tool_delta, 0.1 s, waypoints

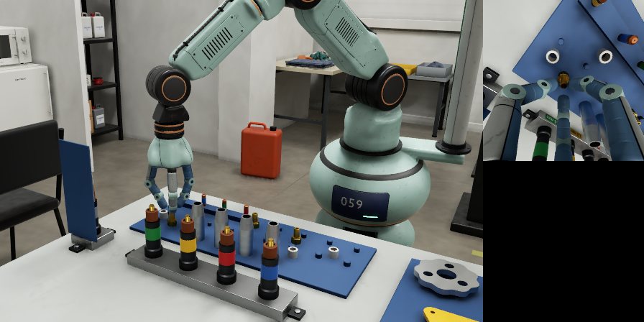R -140 411 933, 0 100 0, 95 0 -30, 20, tips 0 -18 147, 16 9 146, -15 9 146. Base. Camera 469, 1 32 95, 100 -2 0

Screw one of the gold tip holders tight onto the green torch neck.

R499500513501500503494t500505500i496498500m504498500 B500500500
